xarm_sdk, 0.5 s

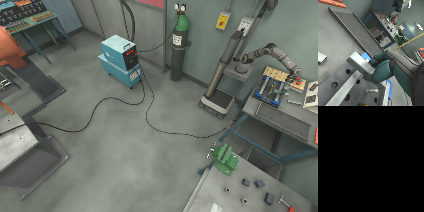R 498 -226 280, 1 0 -100, 9 -100 0, 19, tips 12 23 104, 20 54 105, 3 55 105. Base. Camera 91 -1647 1325, -36 43 -83, 78 62 -2
arm.set_servo_cartesian([498.0, -225.6, 279.8, -179.9, -0.7, 5.0])
arm.set_gripper_position(201)
arm.move_thumb(12.5, 23.0, 104.0)
arm.move_index(19.9, 53.9, 104.8)
arm.move_middle(3.1, 55.4, 104.9)
base.move(0.0, 0.0, 0.0)

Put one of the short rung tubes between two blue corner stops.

arm.set_servo_cartesian([428.6, -291.7, 250.9, -179.8, -0.1, 0.1])
arm.set_gripper_position(47)
arm.move_thumb(16.0, 52.2, 91.3)
arm.move_index(17.3, 35.5, 96.9)
arm.move_middle(3.4, 44.8, 100.7)
